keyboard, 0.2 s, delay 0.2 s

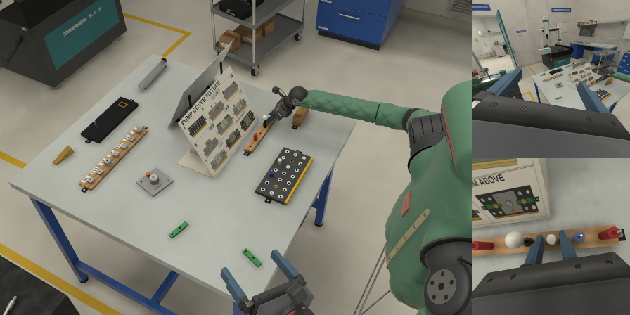R 118 1453 1582, -56 79 24, 39 0 92, 30. L 10 798 442, -53 7 85, 82 30 49, 110. Base. Camera 1491, -2 74 67, 100 3 0

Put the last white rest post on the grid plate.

R> x30
